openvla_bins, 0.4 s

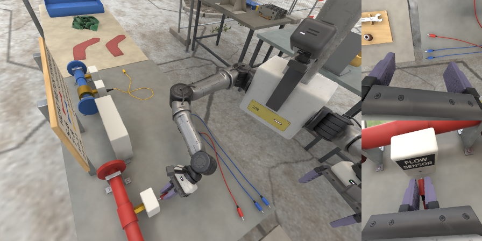R -50 260 612, -75 65 14, -50 -69 53, 14. L 350 196 428, -46 67 58, -25 -73 64, 94. Base. Camera 710, 8 -65 -76

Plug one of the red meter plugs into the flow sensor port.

116 131 123 128 128 128 0 128 128 128 128 128 128 255 128 128 128
